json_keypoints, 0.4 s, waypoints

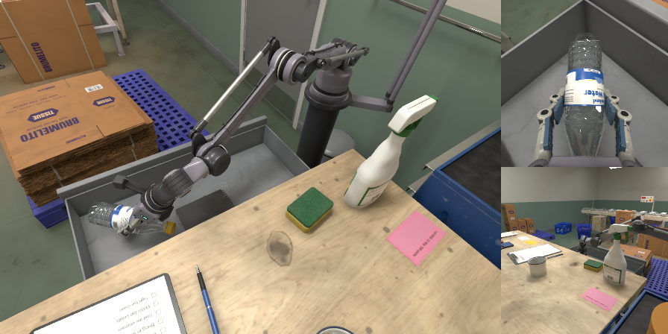R 594 -470 790, 7 -63 -78, -100 -2 -7, 58. Camera 899 -122 1430, -66 -10 -74, -21 98 6
{"arm": {"points": [585.4, -394.3, 883.3, 632.7, -468.7, 793.0, 554.4, -470.3, 787.4]}}

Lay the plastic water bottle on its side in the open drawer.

{"arm": {"points": [586.2, -393.4, 879.9, 629.9, -468.1, 789.5, 558.8, -469.6, 784.4]}}
